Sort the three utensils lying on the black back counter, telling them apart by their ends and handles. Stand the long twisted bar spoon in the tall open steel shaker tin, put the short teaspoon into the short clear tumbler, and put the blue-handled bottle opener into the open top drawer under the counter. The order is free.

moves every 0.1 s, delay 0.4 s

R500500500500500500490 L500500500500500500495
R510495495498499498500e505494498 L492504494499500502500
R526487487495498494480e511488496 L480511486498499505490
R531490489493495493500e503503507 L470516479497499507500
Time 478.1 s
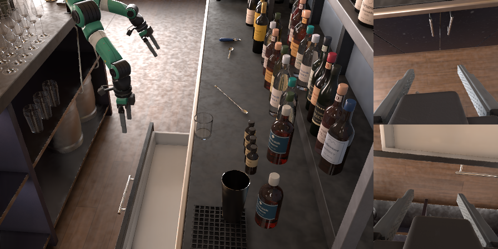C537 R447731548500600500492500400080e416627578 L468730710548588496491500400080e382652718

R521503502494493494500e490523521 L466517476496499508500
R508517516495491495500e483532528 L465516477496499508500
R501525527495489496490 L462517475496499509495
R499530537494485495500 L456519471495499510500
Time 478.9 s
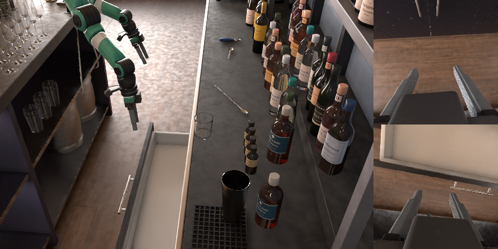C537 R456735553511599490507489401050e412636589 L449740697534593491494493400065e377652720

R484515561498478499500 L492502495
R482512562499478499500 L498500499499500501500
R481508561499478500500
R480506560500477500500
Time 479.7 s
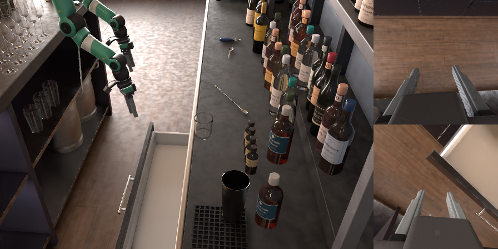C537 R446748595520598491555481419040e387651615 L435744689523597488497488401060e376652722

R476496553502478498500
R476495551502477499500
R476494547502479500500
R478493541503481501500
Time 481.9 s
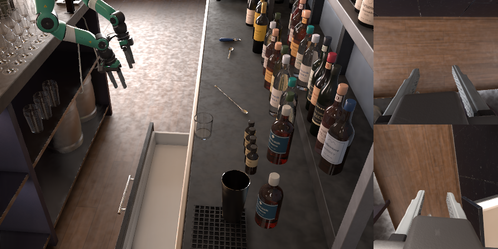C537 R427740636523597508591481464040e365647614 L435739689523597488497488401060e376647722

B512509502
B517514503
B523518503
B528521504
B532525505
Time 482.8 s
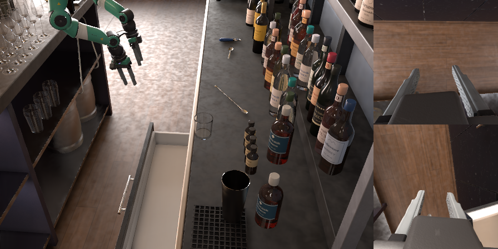C537 R444740647523597508592481466040e380647624 L451739701523597488499488401060e390647731

B551540508
B553542508
L500500500 B555543508
B557544508
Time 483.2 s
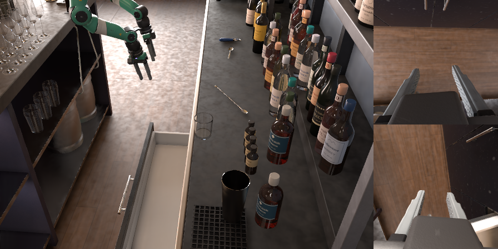C537 R462740660523597508593481467040e401647637 L468739714523597488500488401060e408647744

B558545508
B559546509
B559547509
B559546509
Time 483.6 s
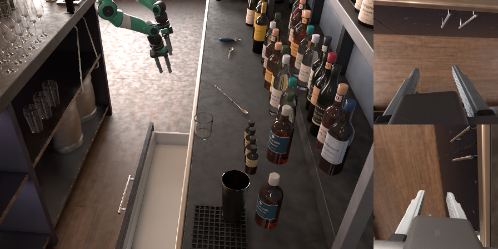C537 R487740678523597509593481469040e426647653 L492739732524597489503488401060e431647761

B558546508
B557545508
B555543508
B553541508
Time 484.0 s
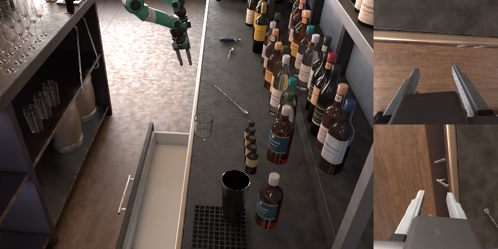C537 R513740698522597510594481472040e453647672 L516739753524597490505488401060e455647780

B550539507
B547538507
B544535506
B541532506
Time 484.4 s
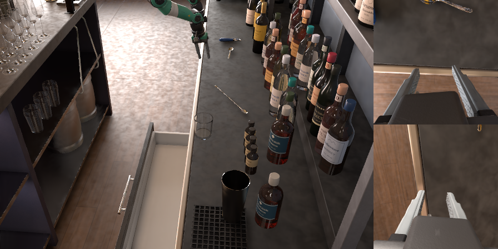C537 R538740718522597510595481474040e478647690 L539739772524597490508488401060e477647799

B537528505
B532525505
B527521504
B523518503
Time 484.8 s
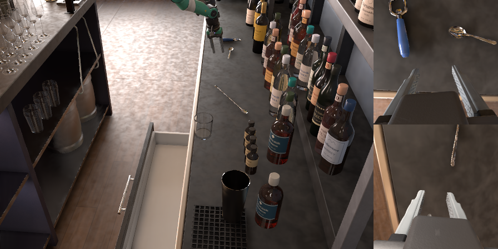C537 R557740735522597511595481476040e498647706 L558739789524597490509488401060e495647814

B518514503
B512510502
B507505501
hold
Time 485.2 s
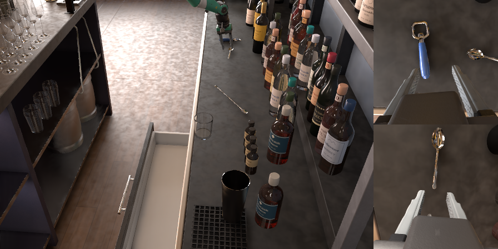C537 R569740745522597511595481477040e510647716 L569739799524597491511488401060e506647824

hold
hold
hold
hold
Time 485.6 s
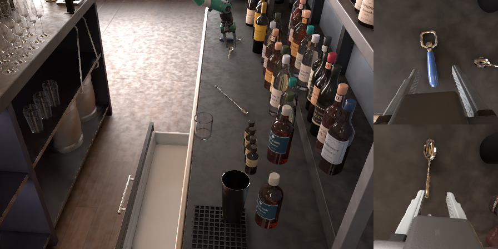C537 R573740748522597511596481477040e514647719 L572739802524597491511488401060e509647826

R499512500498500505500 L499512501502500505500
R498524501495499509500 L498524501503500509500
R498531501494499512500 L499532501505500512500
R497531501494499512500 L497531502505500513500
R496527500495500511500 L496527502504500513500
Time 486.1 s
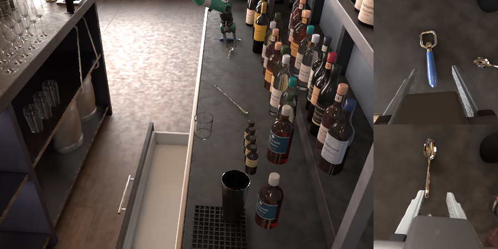C537 R572740748521597511596481477040e514647719 L572739802524597491511488401060e510647826

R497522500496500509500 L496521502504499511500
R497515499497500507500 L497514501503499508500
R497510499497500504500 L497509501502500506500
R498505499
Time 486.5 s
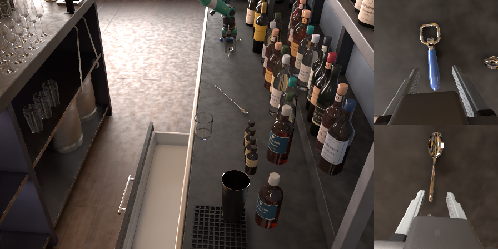C537 R571752748507600503598494479040e529647726 L571751803508600497512496401060e525647820

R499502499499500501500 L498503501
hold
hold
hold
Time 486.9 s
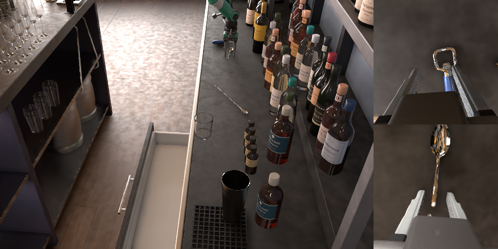C537 R570756748501600500598499479040e538646731 L571755803501600499513499401060e535645817

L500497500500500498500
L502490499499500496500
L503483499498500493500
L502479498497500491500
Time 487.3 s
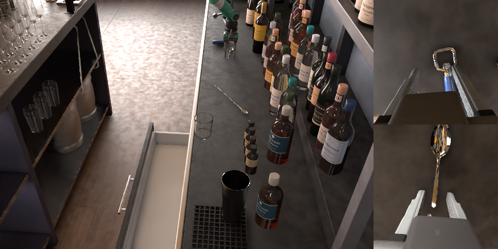C537 R570756748500600500598500479040e538646731 L571755803500600499513499401060e535645817

L496484494495499489500
L490490487494497488500
L476495480495495493500
L465498477496494500500
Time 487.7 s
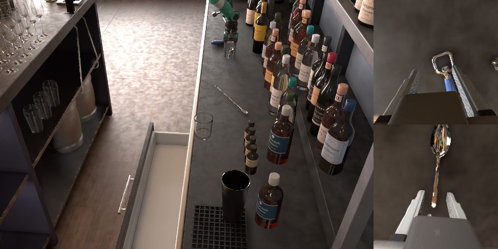C537 R570756748500600500598500479039e538646731 L571750803507600496513496401060e525647820

L467504482500495507500
L477511489503496511500
L489517495506498511500
L494519499506499510500
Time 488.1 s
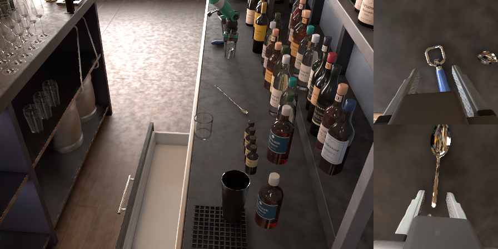C537 R570756748500600500598500479039e538646731 L564747797516598492517489402060e514647825

L497515501505500507500
L498510501503500505500
hold
L499502500
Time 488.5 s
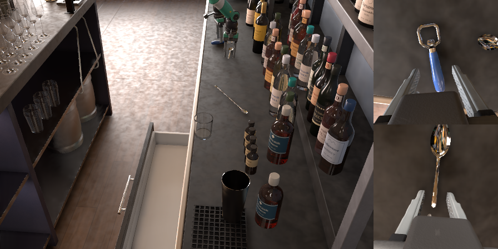C537 R571756748500600500598500479040e538646731 L558752794505600497521496402060e521648821

L499501500500500501500
hold
L500500500
R498501499500500500460 L500500500500500500460
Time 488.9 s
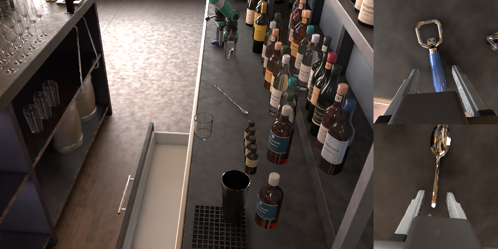C537 R571756748500600500598500479040e538646731 L558755795500600500521500402060e525647818

L500500500500500500460
R498500499 L500500500500500500460
R499500500 L500500500500500500460
R500500500 L500499500500500500463
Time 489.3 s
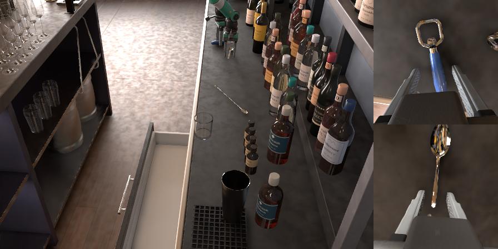C537 R571756748500600500598500479040e538646731 L558755795500600500521500402060e526647817

R501496501 L500495500499500499500
R504491501500500499500 L502490499498501497500
R513485497500500495500 L507485496496503494500
R523481491500499490500 L513482492495507490500
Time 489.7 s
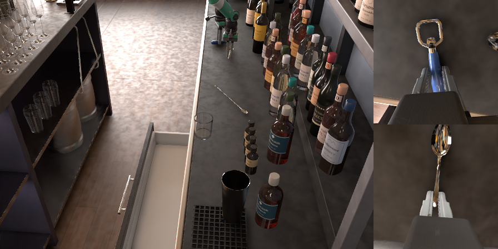C537 R570756748500600500598500479008e537646731 L558755795500600500521500402020e526647817

R526480473497499485500 L516481491494512488500
R522481456493498483500 L515483492495516487500
R509483440488499485500 L511486496497519488500
R498485434485499489500 L508488499500521489500
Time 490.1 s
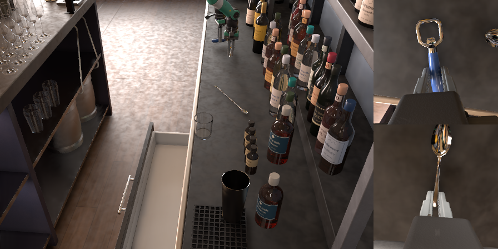C537 R574752747505600500598495479008e533647728 L560750793506600496518495402020e520648822

R487487431483500493500 L505490503502522491500
R479488432481501497500 L502491505503522492500
R473489433480502500500 L500493507504522494500
R470488434479503503500 L498494509505522495500
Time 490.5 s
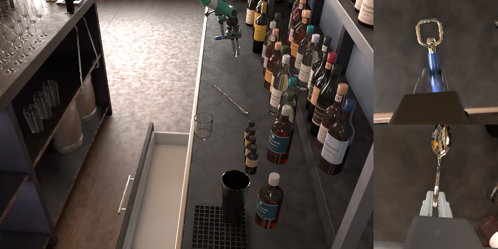C537 R579745729522597490596477483008e520648722 L564745791519598488495489401020e514647826

R468486434479503505500 L498496511507522497500
R467483435478504506500 L496497512507522498500
R466480436478505506500 L496498512508522498500
R466476438478505507500 L495498513507522498500
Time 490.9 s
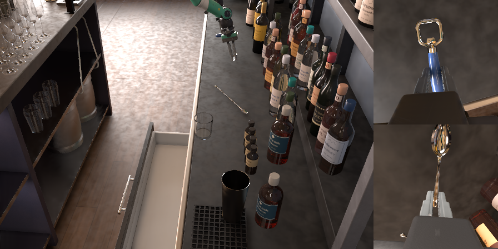C537 R570741706523592468595472487008e509646722 L565742793523596487467495406020e509647829

R466472440478505508500 L495499513507523498500
R466468442477505508500 L495499513507523499500
R467465445477506509500 L497498512507523498500
R467463447478506510500 L497497512507522497500
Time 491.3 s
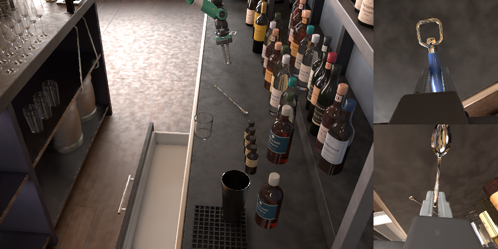C537 R559735683514583446596476489008e504645727 L563741798522597489443504418020e507646830

R468462450479507511500 L496497513506522497500
R467461452479507512500 L497497512506522497500
R468459454480508512500 L497497511506522496500
R469459456481508512500 L497496511507523496500
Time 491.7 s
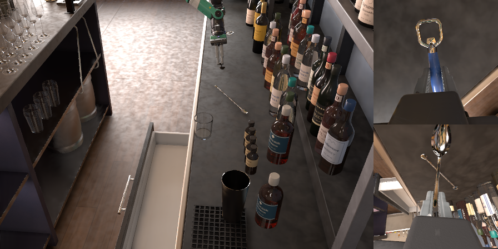C537 R546721662500564423598484487008e504644734 L562740803522597491421512441020e504646830

R471460460483508512500 L497496511507523496500
R475465466485506511500 L497496511507523497500
R484477478490504507500 L497496511507522497500
R492489489 L496496512507522497500
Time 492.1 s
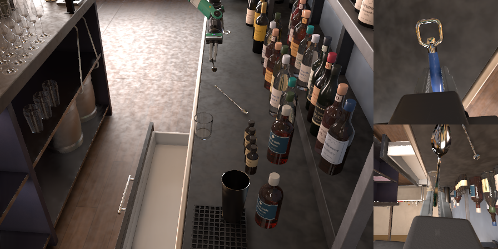C537 R536709648487547413598493482008e509645737 L561739806524597492409519462020e500645830

R498497497 L495496512507522498500
L495497511507522499500
L496497510507520499500
L497498508506517499500
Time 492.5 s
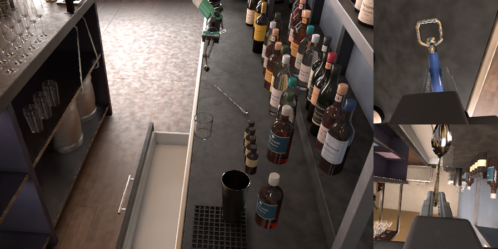C537 R529700639478533408597500477008e514646737 L560738810525597493403524490020e496644830

L498498505504511499500
hold
hold
L500500500
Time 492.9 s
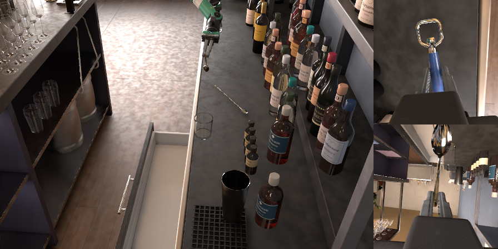C537 R529700638478533408597500476008e514646737 L558737814525597495405526519020e493643829

hold
B500499500
B498495501
L500500500 B494487503
B490476506
B487466508
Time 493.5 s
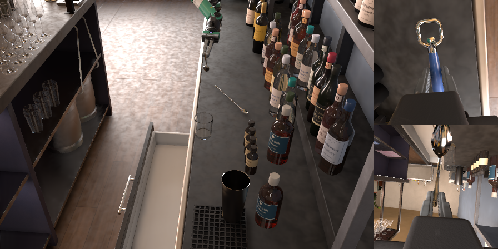C537 R529700638478533408597500477008e514646737 L558736814525597495406526521020e493643829

B484458510
B481451512
B478444514
B476439515
